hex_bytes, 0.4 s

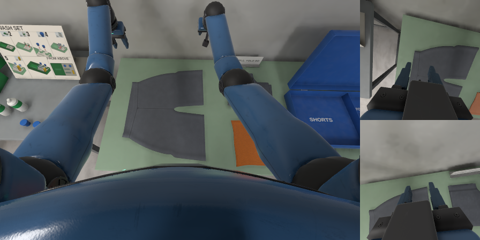R 132 574 757, 1 80 60, 100 0 -1, 46. L -291 577 667, 1 98 21, 100 0 -1, 46. Base. Head 0 66. Camera 904, 0 91 41, 100 0 0

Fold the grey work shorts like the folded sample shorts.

6E77FE9888008008008287997FD9DA800800800827800800800800800
